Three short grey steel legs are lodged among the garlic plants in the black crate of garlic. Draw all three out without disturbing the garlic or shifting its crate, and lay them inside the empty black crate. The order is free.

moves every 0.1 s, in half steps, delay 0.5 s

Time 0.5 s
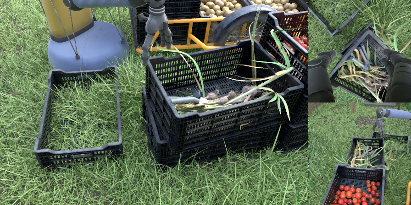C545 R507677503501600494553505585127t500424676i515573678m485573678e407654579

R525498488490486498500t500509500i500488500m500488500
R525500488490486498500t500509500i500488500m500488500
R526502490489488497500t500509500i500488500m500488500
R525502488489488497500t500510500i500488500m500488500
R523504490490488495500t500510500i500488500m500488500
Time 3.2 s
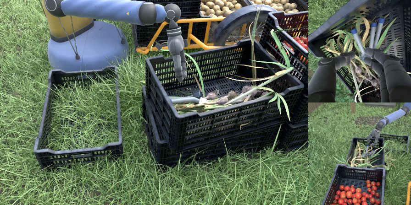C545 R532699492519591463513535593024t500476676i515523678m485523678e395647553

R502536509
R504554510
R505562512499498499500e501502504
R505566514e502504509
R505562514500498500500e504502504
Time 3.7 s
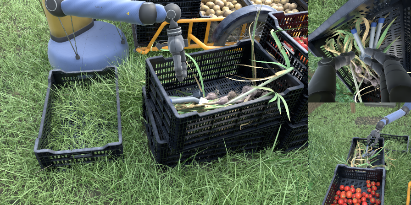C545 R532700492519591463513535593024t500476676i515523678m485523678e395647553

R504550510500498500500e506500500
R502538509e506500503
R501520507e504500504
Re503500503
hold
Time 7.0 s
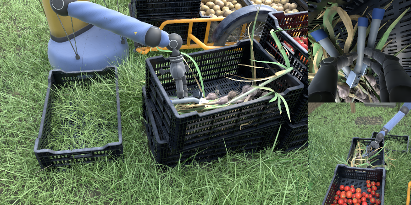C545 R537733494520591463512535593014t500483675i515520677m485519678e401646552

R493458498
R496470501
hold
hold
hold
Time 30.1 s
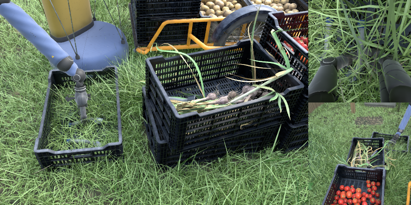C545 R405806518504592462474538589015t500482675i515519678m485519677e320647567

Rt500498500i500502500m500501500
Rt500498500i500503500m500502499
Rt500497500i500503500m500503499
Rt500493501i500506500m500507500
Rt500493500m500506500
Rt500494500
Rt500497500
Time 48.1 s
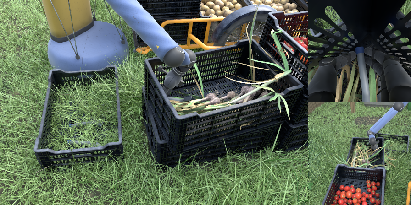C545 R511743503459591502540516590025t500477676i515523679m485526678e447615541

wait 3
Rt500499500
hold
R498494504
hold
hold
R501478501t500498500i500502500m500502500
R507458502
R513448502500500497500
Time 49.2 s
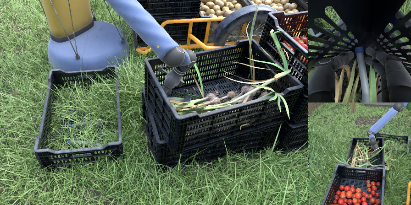C545 R511743503459591502540516590032t500472676i515526678m485526678e447615541

R517450501500498492500
R518464499499496484500
R521480500500494479500
R523490498501492477500e449542506
R523492495500492479500e447538505
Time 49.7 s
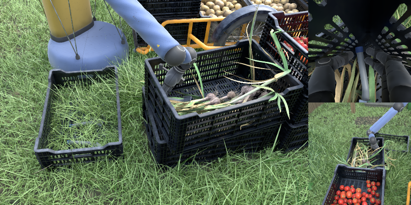C545 R513736503460592502540516590036t500470676i515528678m485528678e447615540

R523494495498492477500
R523494495500492476500
R523494495500492476500
R524494497498492474500
R523494495498492474500
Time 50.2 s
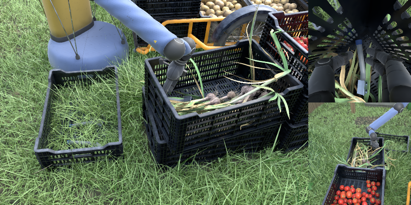C545 R519731502476597500538509592036t500470676i515528678m485528678e435625541

R521492497500492476500
R519494497500494479500
R514496498499496482500
R507496496
hold
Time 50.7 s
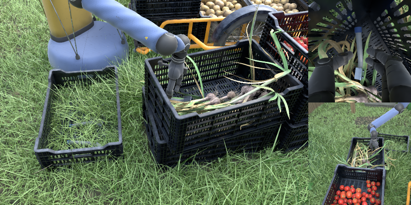C545 R526731500497600498532503595036t500470676i515528678m485528678e420631539

hold
hold
R504502499500500494500
R509508495501502489500
R512514492499502484500
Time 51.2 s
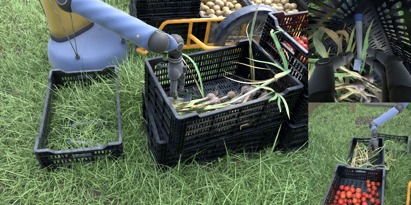C545 R531730499511599498528499596036t500470676i515528678m485528678e413633537

R513514491499502482500
R512512492499502484500
R510508493499502487500
R507504496
R501500499t500499501
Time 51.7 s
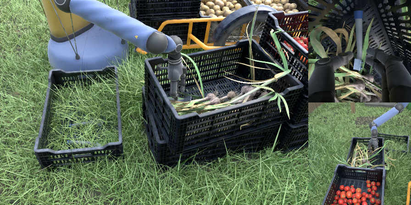C545 R532732499516599498529497596036t500470676i515528678m485528678e410634537

R499498499500500497500
R499498499t500498501
hold
hold
R500502500494498500500t500497501
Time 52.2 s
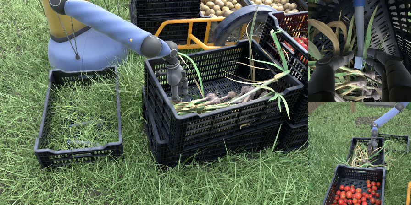C545 R535735497526596497530495595034t500472676i515528678m485528678e406635536

R500504500489496499500
R503506500487496498500t500497501
R503506500487496498500
R503506500486494499500t500497500
R503508500486494497500
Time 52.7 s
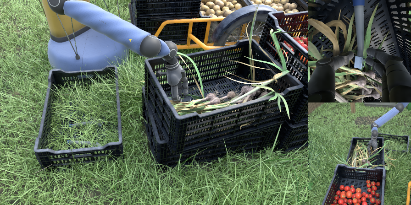C545 R535735497528596496530495595034t500472676i515528678m485528678e405636536

R507512499488496492500t500497500
R510516496489498491500
R516514494493498493500
R517510492497498494500t500496501
R515506492
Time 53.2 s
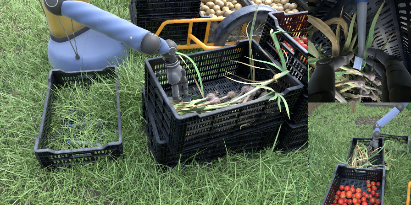C545 R536737497529595485526507596035t500470677i515528678m485528678e400636535

R507506496500500497500i500503502
hold
Ri500504503
R502506496t500503500m500497500
R502506496504500499500t500505500i500504502m500496500
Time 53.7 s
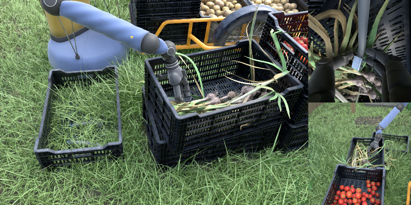C545 R540739497534592479525513596035t500470677i515526676m485528678e400636535

R501508499507500499500t500505500
R501506499507500499500t500501500m500501500
R501506501507500499500t500505498i500499500m500496499
R501504501508500500500i500499500
R500504500508500500500t500505498i500498500m500493498
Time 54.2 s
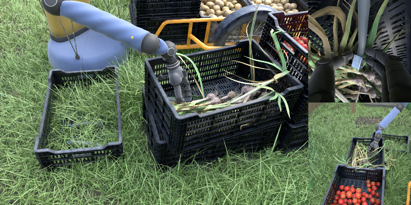C545 R540739496535592480525512596033t500471677i515526677m485527678e400636535

Rt500504499m500493498
Rt500504499i500499501m500492498
Rt500504499i500498501m500491498
Rt500505499i500497500m500490498
Rt500506499i500496500
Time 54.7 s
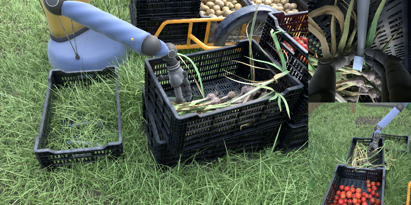C545 R541740497535593486525505597025t500478675i515523676m485527678e402636535

hold
R499500499t500507497i500495499m500489496
R497498497
R497492497t500508497i500494499m500487496
R497488497t500508497i500493498
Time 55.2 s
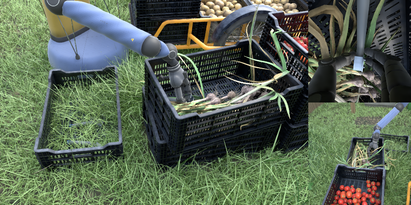C545 R541740497535593488525504597022t500479675i515522676m485525678e403636535

R499486499t500510497i500492498m500485496
R500486500t500511496m500485495
R499484499
R497480497503500500500t500514495i500491497m500484495
R497474497506500500500e503500503
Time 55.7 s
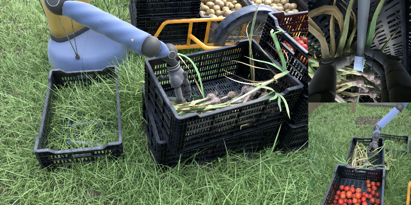C545 R541739497535593488525504597020t500480675i515521676m485525678e402636535

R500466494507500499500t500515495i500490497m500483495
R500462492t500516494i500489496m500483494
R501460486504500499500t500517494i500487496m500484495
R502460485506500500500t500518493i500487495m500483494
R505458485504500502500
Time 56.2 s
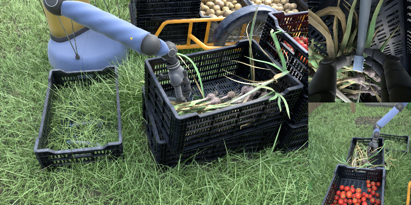C545 R540735496535593489525502597019t500480675i515519676m485524677e401636535

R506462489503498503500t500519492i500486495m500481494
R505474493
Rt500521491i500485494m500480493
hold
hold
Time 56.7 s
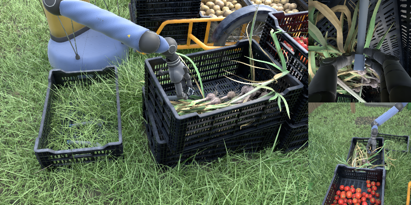C545 R540726493536593493525497597017t500481676i515519676m485522677e402634533

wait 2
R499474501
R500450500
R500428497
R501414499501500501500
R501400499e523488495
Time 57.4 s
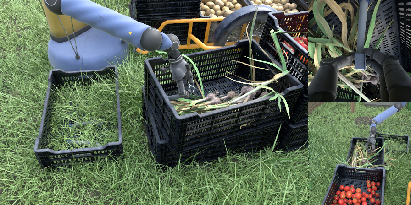C545 R541722491535594494525497597016t500481676i515518676m485521678e404633532

R503392497e529486496
R503388497
R503390497
R497404500
R491416502e517462463
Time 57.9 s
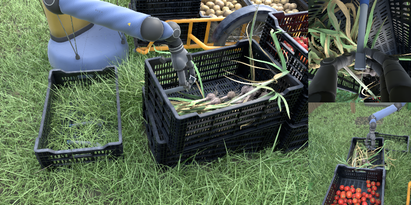C545 R541703490535593494525497597015t500482676i515518676m485521678e404631530

R486424505e489438423
R465438513500498503500e452424397
R441454524503496503500e429428402
R422468533504494502500e413438417
R409480540503492503500e400440426
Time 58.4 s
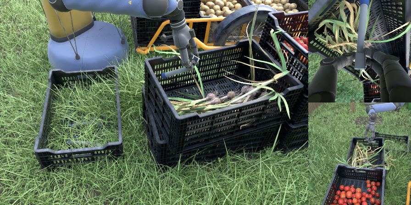C545 R540677490535593494525497597015t500482676i515518676m485521678e409626525

R402494544503492503500e394438432
R400498545504492502500e392430436
R400502545504492502500e396424440
R400506545503492500500e402424449
R397516545503492500500e404450472
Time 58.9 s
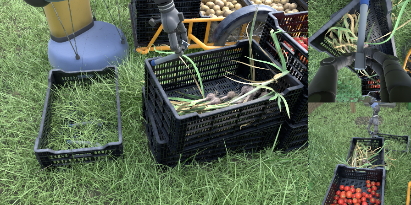C545 R524666497535594494522498598015t500482676i515518676m485521678e389608501

R400522542504492502500e406476492
R405530544503492503500
R408540541501494501500
R412548540
R413554539501496501500
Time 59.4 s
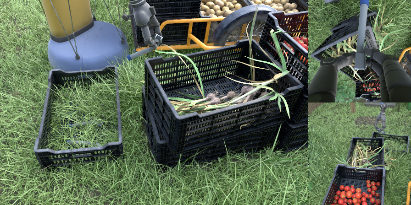C545 R497668509535594496516498599015t500482676i515518676m485521678e361591488

R419560536
R425566533500498500500
R428568534500498500500
R428570534500496500500
R428572531
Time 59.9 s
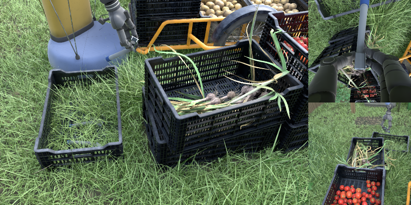C545 R472680520535594499511497599015t500482676i515518676m485521678e338589491

R428574531500498500500
R429572532500498500500
R428572531500498500500
R428572531500498500500
R429572532500498500500t500520491i500484493m500480492
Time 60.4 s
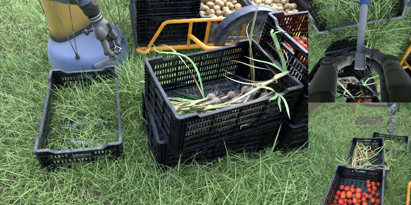C545 R452700529534594500509497600015t500482676i515518676m485521678e320589497

R429572532500496500500
R429574529e472504520
R434578528500498500500e479512522
R442582526500498500500e483524526
R452588522e492536529
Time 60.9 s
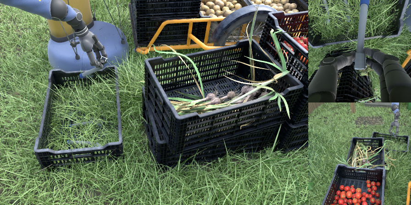C545 R433721537534594501507496600015t500482676i515518676m485521678e308590503

R464594517e500548535
R473600512e504560545
R485602508
R493602504
R499598501
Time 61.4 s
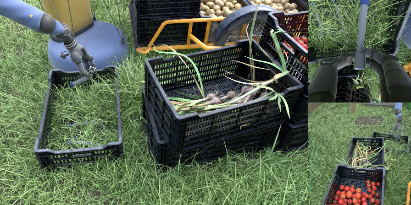C545 R416744544535594502504496600015t500481676i515517676m485521677e303596510

R501592501498500504500
R507584499498500507500
R514572498499500514500
R518558499500500521500
R520542498500500524500
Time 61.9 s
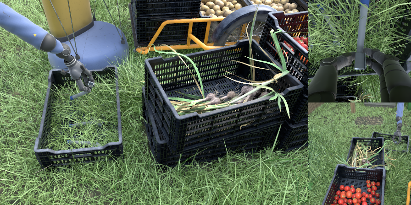C545 R412776546535594503504496600015t500481676i515517676m485521677e307613522

R517534498500500521500
R514528498501500518500
R511522501501500516500
R510516499499500511500
R507514499500500508500i500486495
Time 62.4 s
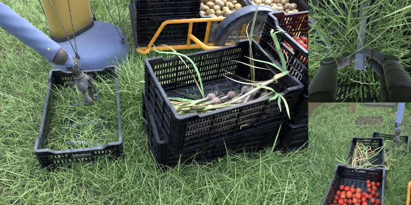C545 R415793546522598503504496600015t500481676i515517675m485521678e323626528

R507512499501500510500
R506512500501500510500
R506510500500500506500
R503504500
hold
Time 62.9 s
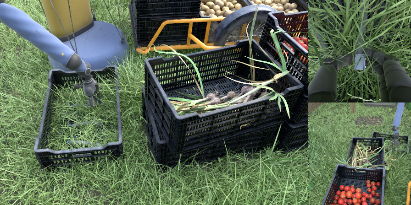C545 R418799546508600504505496600015t500481676i515517675m485521678e335633530

hold
hold
R500500500
R500504500
R500508500
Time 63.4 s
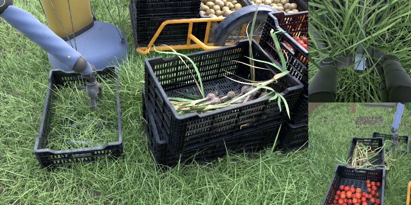C545 R419802546502600505505495600015t500481676i515517675m485521678e340635532

R500510500i500486496m500479492
R500510500
R500510500499500499500
R499510501
R497510500
R500496500500500500500
hold
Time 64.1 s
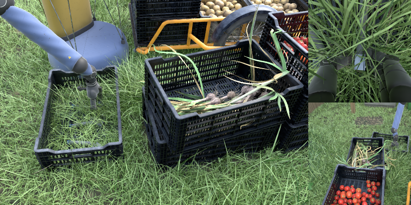C545 R419804546502600505505495600015t500481676i515517675m485521678e341636533

Rm500478490
hold
hold
R497498500
R497498500500500497500t500513495i500491497m500486494
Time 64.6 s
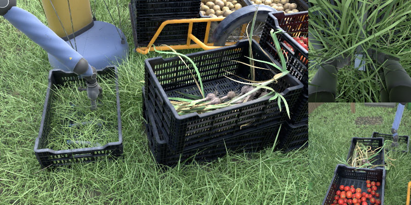C545 R419805546501600505505495600016t500481676i515517675m485521678e342637533

Rt500503499i500498500m500496499
Rt500499500i500501500m500501500
Rt500498499i500503500m500503500
Rt500498500i500503500m500504500
Rt500495500i500506501m500505500
Rt500490501i500511502m500508500
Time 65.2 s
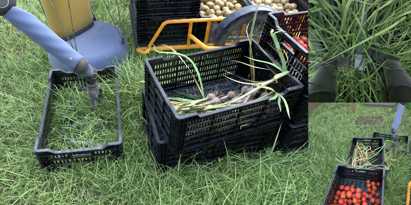C545 R419805546501600505505495600016t500480676i515517675m485521678e342637533

Ri500509502
Rt500494500
Ri500503501
hold
hold
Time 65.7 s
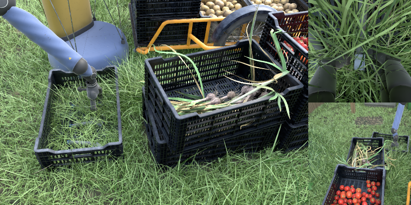C545 R419805546502600505505495600027t500475676i515523676m485526679e342637533

hold
hold
hold
hold
hold
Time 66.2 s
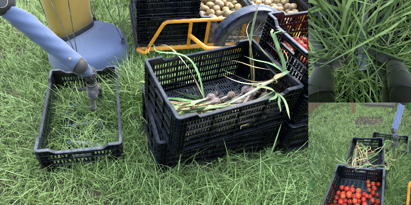C545 R419805546502600505505495600042t500467676i515531678m485532679e342637533

hold
R501498499
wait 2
R500476500t500501500i500499500m500499499
R500448500
R500422500m500499500
R499406501
R504394499
R509390498
R513388494
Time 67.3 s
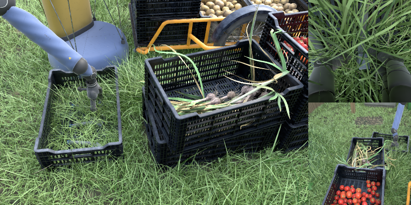C545 R419802545502600505505495600041t500467676i515531678m485531678e339634531

R520390490500498500500
R526392487499494499500
R533394483497492500500
R542396478497490500500
R546400474497488500500
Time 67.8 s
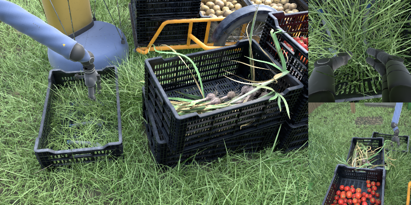C545 R420775545502600504505496600040t500468676i515530678m485531678e327622521

R551402473496488498500
R554404473496488498500
R554406470497488500500
R555406468497488500500
R555406471496490498500
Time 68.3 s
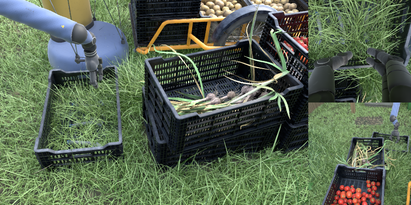C545 R428746539504600502499498600040t500468676i515530678m485531678e328613511

R555406471496490498500
R557406470494488500500
R557406470494488500500
R559410470496488498500
R562414470497490500500e561474472
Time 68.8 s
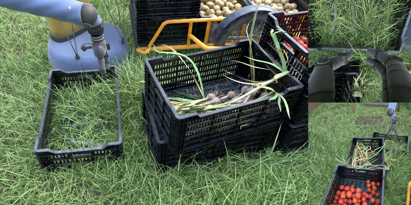C545 R443721531506600499487502599040t500468676i515530678m485531678e336607503

R561422472497490500500e564458463
R558430474494490500500e563442456
R559432476496490498500e563434456
R565432473496490498500e564434460
R569432472496490498500e567436466
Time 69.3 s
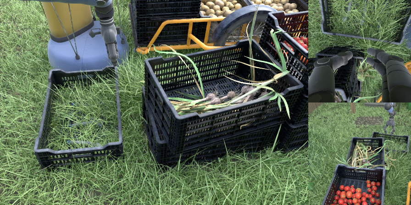C545 R458697522509600495477507597040t500468676i515530678m485531678e350600495

R575432469496490498500e568438470
R579432468496490498500e570440476
R585434468496490498500e570444482
R588438469496490498500e573450488
R588442469496490498500e570458493
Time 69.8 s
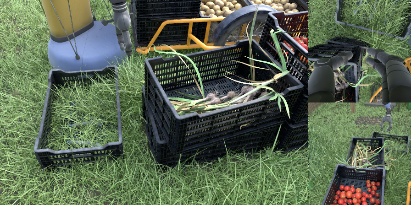C545 R476678514511599492468511594040t500468676i515530678m485531678e368583484

R589446470496490498500e569464499
R591450469496490498500e571460500
R590456471497490497500e572436496
R592456470496490496500e574412495
R596454469494490497500e579404501
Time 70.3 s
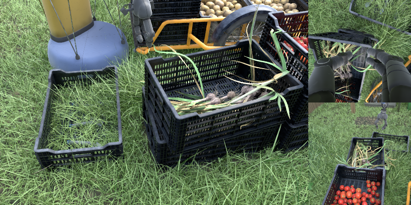C545 R501660504513599489458515590040t500468676i515530678m485531678e388568479

R596456469494492497500e583400508
R596456469494492497500e579410515
R595454467494490497500e575442523
R593456469496490496500e568470527
R589458470497490497500
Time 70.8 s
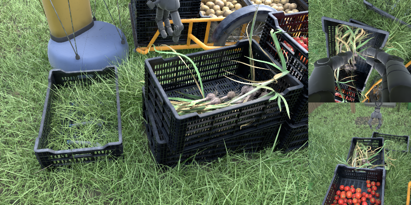C545 R524650496515598488451518585040t500468676i515530678m485531678e410548479

R582462474496492498500
R569470480494494497500
R549476488496494496500
R522488494
R504496499
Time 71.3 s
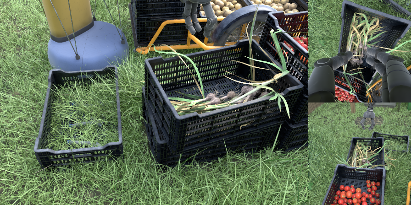C545 R553637485518597487443522579040t500468676i515530678m485531678e431532485

hold
hold
hold
R498496504
hold
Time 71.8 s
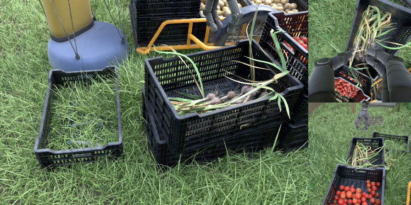C545 R564633481520597485440524576040t500468676i515530678m485531678e440530490

R497496503
hold
hold
hold
R500498503
